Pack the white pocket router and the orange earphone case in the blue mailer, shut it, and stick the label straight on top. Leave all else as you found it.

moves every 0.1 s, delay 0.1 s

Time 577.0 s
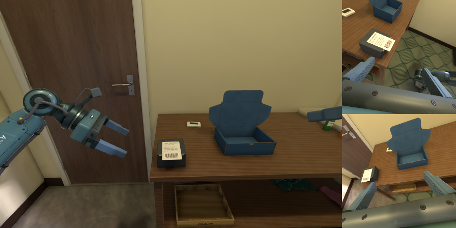C524 R585533315483555582599509514110e633561246 L466564336576563515523495403110e389571277 E495524

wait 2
R499501501500499499500
R497503503499498499500
R495506505498496498500
R493507506498494497500e499499505
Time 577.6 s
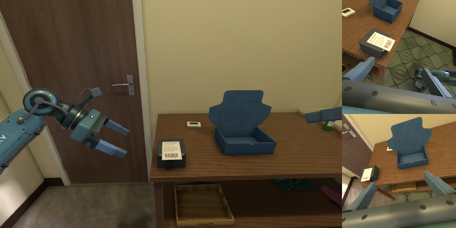C524 R584534317482557580598508517110e633561246 L466564336576563515523495403110e389571277 E495524

R492509507498493496500e498500508
R490511508497492495500e499500508
R489514509496491494500e500498506
R487515510496490494500e500498507
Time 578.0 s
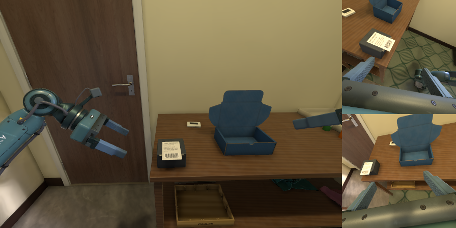C524 R579539320477562575596502528110e632560249 L466564336576563515523495403110e389571277 E495524

R486517510496489494500e499498508
R486518510496488493500e499499509
R486519509496488493500e499497508
R487520509496488493500e499496507
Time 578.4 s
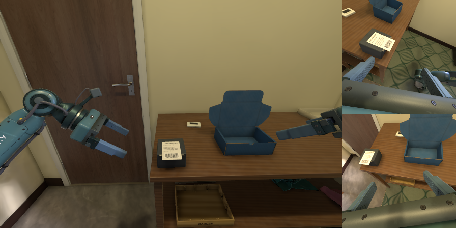C524 R573546324471569567589495544110e632559252 L466564336576563515523495403110e389571277 E495524

R488522508496487493500e498496507
R488522507496487493500e500497505
R489522506496488493500e499497507
R490522505496489494500
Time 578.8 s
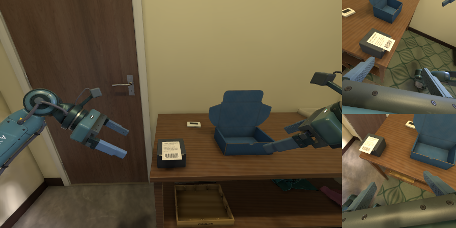C524 R567557328467576555577488562110e632557255 L466564336576563515523495403110e389571277 E495524

R491522504496489494500
R493521503497490494500e500496503
R494519502497491495500e501495501
R496517501497492496500e499496503
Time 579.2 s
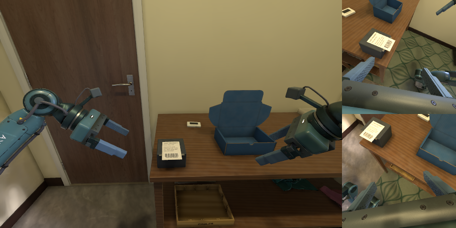C524 R565565329466581548567486573110e631556257 L466564336576563515523495403110e389571277 E495524

R497514501498493497500e500498501
R497512501498495497500e500496502
R498510501498496498500
R499507501499497498500
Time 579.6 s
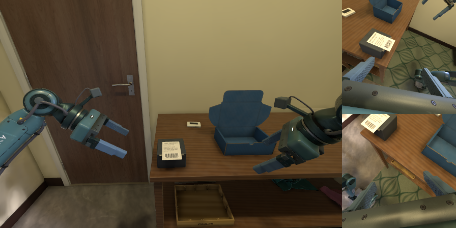C524 R563570329466584542560485578110e631555258 L466564336576563515523495403110e389571277 E495524

R500505500
hold
hold
hold
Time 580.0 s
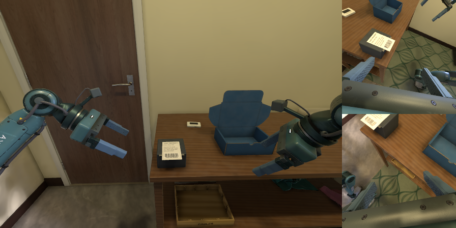C524 R563571329466584541559485579110e631555258 L466564336576563515523495403110e389571277 E495524

L494503504499495501500
L488505509498490502500
L484508513497485503500
L482509514497483503500
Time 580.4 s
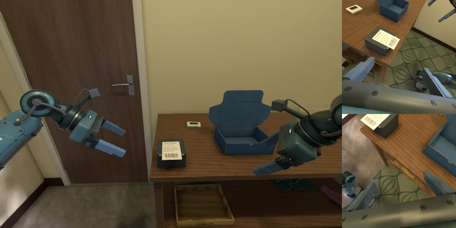C524 R563571329466584541559485579110e631555258 L462566340572566523535494407110e387571275 E495524

L480509515497482503500
L479509515497482503500
L479509515497483503500
L480509514497483503500
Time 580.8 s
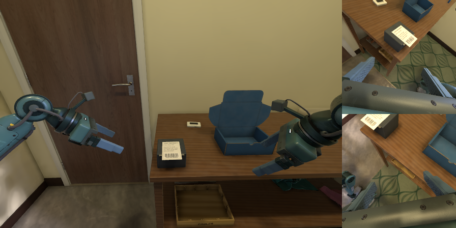C524 R563571329466584541559485579110e631555258 L453570346561570537558492419110e384570272 E495524

L480509514497483504500
L481509514497483504500
L484507511497486502500
L488505508498490501500
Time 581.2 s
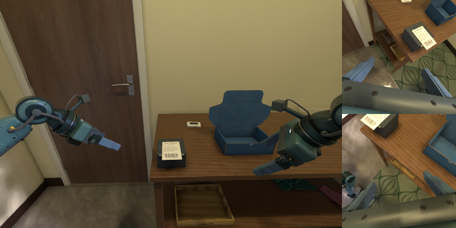C524 R563571329466584541559485579110e631555258 L445573352547575547577491437110e383568271 E495524

L493502504
L498501501500499501500
hold
hold
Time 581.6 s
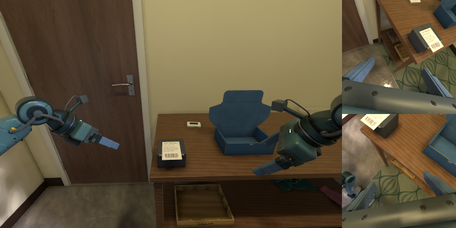C524 R563571329466584541559485579110e631555258 L444574353545575548579492439110e382568271 E495524

hold
B501498499
B504494498
B507490497
B509486497
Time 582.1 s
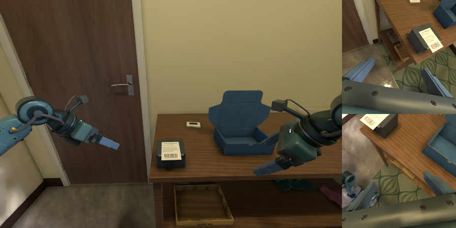C524 R563571329466584542559485579110e632555258 L444574353545575548579492439110e383568272 E495524

B511482496
B513478494
B516475493
B518472492
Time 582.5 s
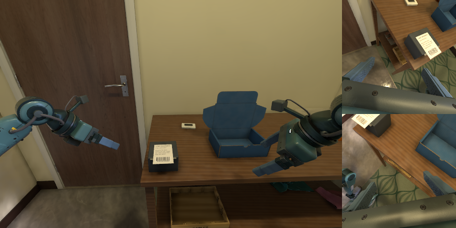C524 R563571329466584541559485579110e631555258 L444574353545575548579492439110e382568271 E495524

B519469491
B520466491
B522464491
B523463490
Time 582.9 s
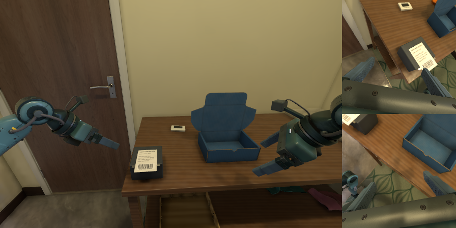C524 R563571329466584541559485579110e631555258 L444574353545575548579492439110e382568271 E495524

B524462489
B524461489
B524461490
B524461490
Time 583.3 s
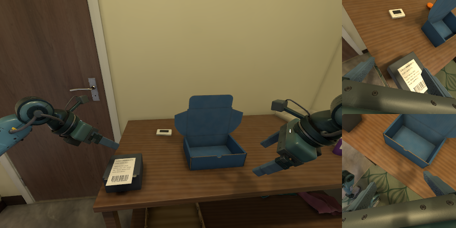C524 R563571329466584541559485579110e633555259 L444574353545575548579492439110e384568273 E495524

B524462489
B523463489
B522465490
B521466491
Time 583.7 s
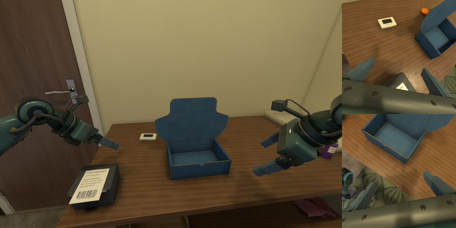C524 R563571329466584541559485579110e633555259 L444574353545575548579492439110e384568273 E495524

B519469492
B517472493
B515475493
B514478494
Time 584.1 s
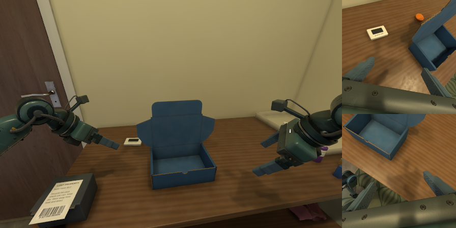C524 R563571329466584541559485579110e632555258 L444574353545575548579492439110e384568272 E495524

B512482495
B509486496
B506490497
B503494498
